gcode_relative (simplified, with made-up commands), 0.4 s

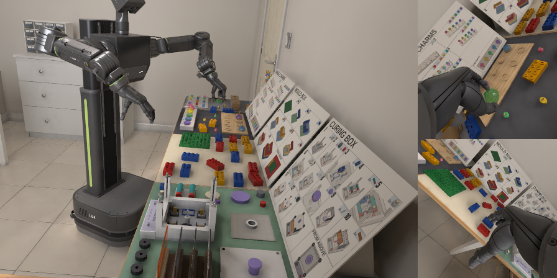R 519 -484 167, 0 0 -100, 87 49 0, 81, tips 13 -10 103, 18 89 104, 3 90 105, -11 90 102, -24 88 86. L 528 183 97, 1 0 -100, -100 -3 -1, 19, tips 13 -17 104, 13 -60 105, 5 -37 55, -9 -35 48, -18 -35 44. Base. Camera 1171 -1316 515, -39 85 -36, 90 44 8

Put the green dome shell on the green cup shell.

T2 G91 G1 X-59.2 Y-70.4 Z-3.5 A0.0 B0.0 C0.0 S4.4
